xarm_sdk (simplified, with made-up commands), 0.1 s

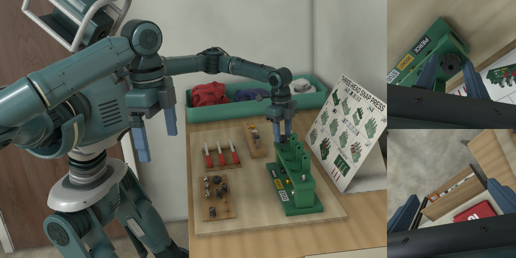R 383 -260 410, 0 0 -100, 0 100 0, 110. L 498 366 140, 1 0 -100, 53 85 0, 41. Base. Camera 763 -889 735, -40 83 -39, 92 38 -12
right.set_servo_cartesian([383.5, -260.2, 410.0, 179.9, -0.1, 180.0])
right.set_gripper_position(850)
left.set_servo_cartesian([497.9, 366.3, 140.5, 179.8, 0.3, 148.1])
left.set_gripper_position(315)
base.move(0.0, 0.0, 0.0)

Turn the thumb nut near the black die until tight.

right.set_servo_cartesian([383.4, -260.2, 409.9, 179.9, -0.1, 180.0])
left.set_servo_cartesian([498.0, 366.3, 139.5, 180.0, -0.2, 175.6])
